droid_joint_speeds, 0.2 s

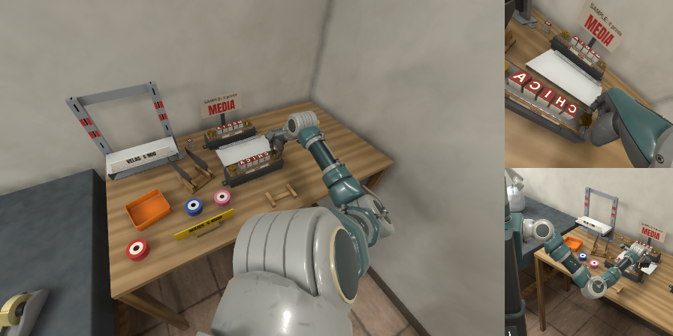R joints -37 37 69 89 52 -67 -4, 185 -703 875, 0 2 -100, 70 -72 -1, 11, tips 15 29 124, 16 68 125, 7 43 66, -9 40 58, -21 39 53. Torso joints 724. Base. Head -72 47. Camera 74 -82 1446, 22 -65 -73, -95 -32 0

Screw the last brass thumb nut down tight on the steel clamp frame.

[-0.13, 0.41, 0.08, -0.86, 1.58, -0.31, -2.53, 0.90, 0.000, 0.000, 0.000, -0.001, -0.006, 0.001, 0.000, 0.000, 0.000, 0.000, 0.000, 0.000, 0.000, 0.000, 0.000, 0.000, 0.000, 0.000, 0.00, 0.00, 0.00]
